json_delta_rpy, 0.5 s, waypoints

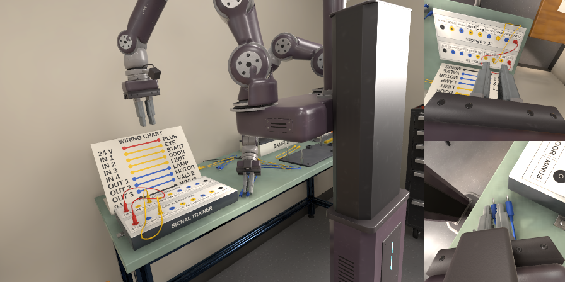R 243 76 838, -42 55 -73, 78 62 1, 11. L 300 405 1173, 1 -1 -100, 0 100 -1, 18. Base. Camera -383 631 1240, 81 -54 -22, -57 -81 -12

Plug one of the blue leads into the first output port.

{"right": {"position": {"x": 2.9, "y": 2.5, "z": 50.7}, "rotation": {"roll": 0.3, "pitch": -1.2, "yaw": 0.8}, "grip": 0.00}, "left": {"position": {"x": 0.2, "y": 0.1, "z": -0.1}}, "base": {"forward": 0.0, "left": 0.1, "turn_left": 0.0}}
